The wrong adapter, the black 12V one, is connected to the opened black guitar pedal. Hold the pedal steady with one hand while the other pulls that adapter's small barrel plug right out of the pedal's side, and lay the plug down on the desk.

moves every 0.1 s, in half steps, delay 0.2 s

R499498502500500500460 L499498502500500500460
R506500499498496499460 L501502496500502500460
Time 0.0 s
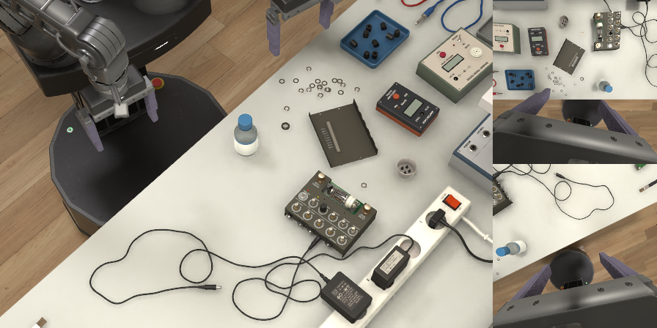C560 R440810443500600500417500445110e370723487 L525794486500600500417500445110e481721558

R517504492496490499460 L505506486498504499460
R537510484493478500500 L509514470497506498500
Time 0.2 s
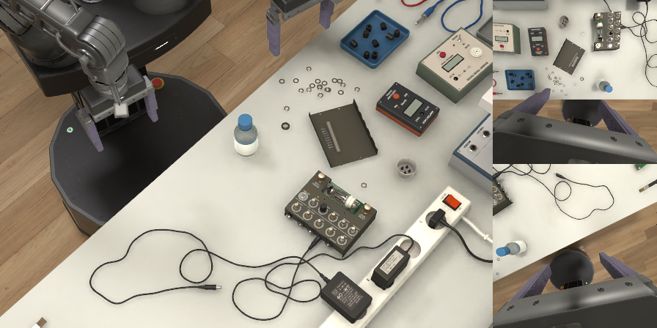C560 R440810443500600500417500444110e370723487 L526794486500600500416500445110e481721557

R557516474489466498500 L517522451495508497500
R574522466483456496460 L521530437495512497460
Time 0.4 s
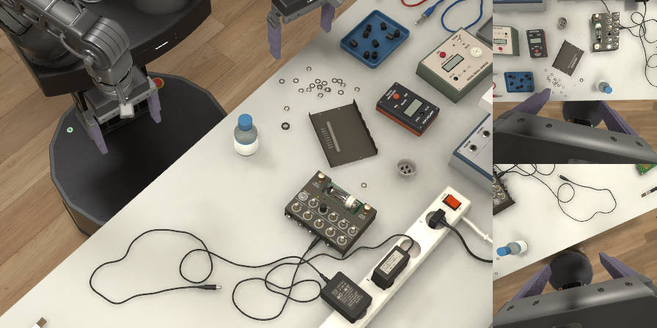C560 R444811441500600497422498438103e373724485 L527795482501600499415500447101e480722554

R588526461482448495460 L524534427493514495460
R593526460482444495460 L526536423492516494460
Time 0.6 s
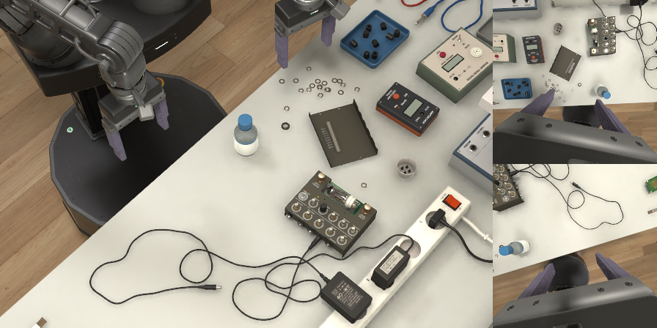C560 R452814437502600492433496426085e378725481 L529799475502600497413500451083e480724547

R596528459479442495460 L527538419492516494460
R599528459479442495461 L527540419492516494460
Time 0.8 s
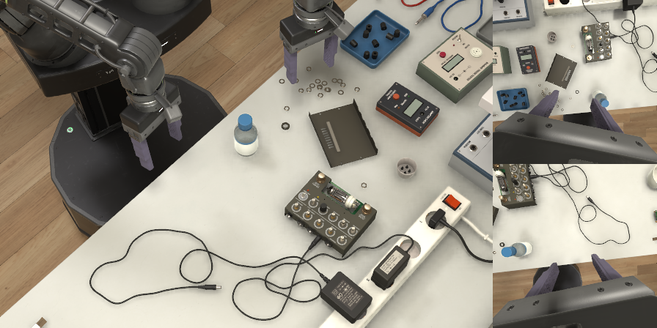C560 R462817432506599487450491414067e384728476 L532803467503600495410501456065e481727539

R599528459480442494500 L525542420492516494460
R596530459480442494500 L525542420492516494460
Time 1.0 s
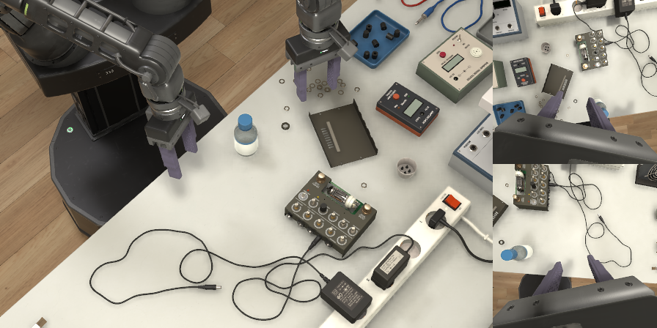C560 R473820427511598481470485406049e391732473 L535808458505600492408501462047e483731532

R596532459478442492500 L525544420492516494463
R596534459478442492500 L526546423490516493500
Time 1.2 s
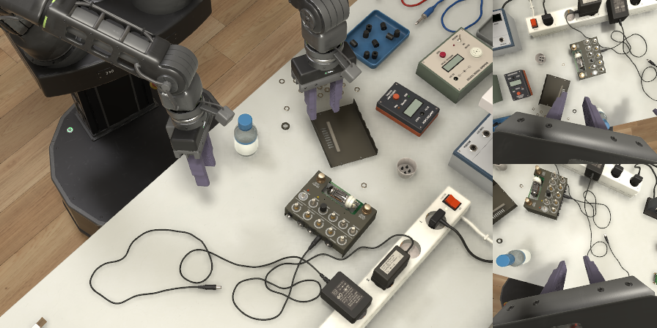C560 R487825422519595477496477403028e397736469 L539814446506599489405502469024e485737525

R596534459480444494500 L525546425490516493500
R592536461479444495500 L524548427492516494500
